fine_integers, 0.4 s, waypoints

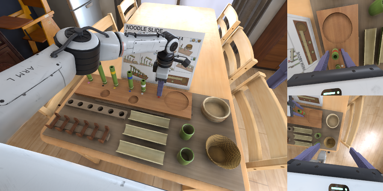R 409 -285 1073, 0 0 -100, 0 -100 0, 128. L 585 40 775, 0 0 -100, -100 1 0, 50. Base. Head 14 52. Camera 143 18 1279, 60 15 -79, 24 -97 0
40895,-28468,107314,-31414,3,-3,12800,58521,3961,77537,-22092,22331,-18,5011,0,0,0,2456,9068

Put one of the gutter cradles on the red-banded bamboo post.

40873,-28470,107349,-31412,2,-10,12800,56840,5100,84541,-22102,22334,-29,5011,-14,-1,2,2474,9047
